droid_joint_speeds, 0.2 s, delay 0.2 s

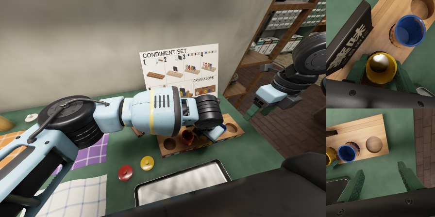R joints 113 83 -67 127 98 -103 40, 375 -392 160, 0 -1 -100, 7 -100 1, 66. L joints 114 -14 -93 86 70 -71 41, 396 -231 53, 17 -33 -93, -88 -47 1, 49. Torso joints 364. Base. Head -12 48. Camera 206 -16 463, 65 -14 -74, -21 -98 0

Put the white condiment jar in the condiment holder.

[0.00, 0.00, 0.00, 0.00, 0.00, 0.00, 0.00, 0.40, 0.03, 0.00, 0.04, 0.01, 0.03, -0.04, 0.00, 0.45, 0.000, 0.000, 0.000, 0.00, 0.00, 0.00]
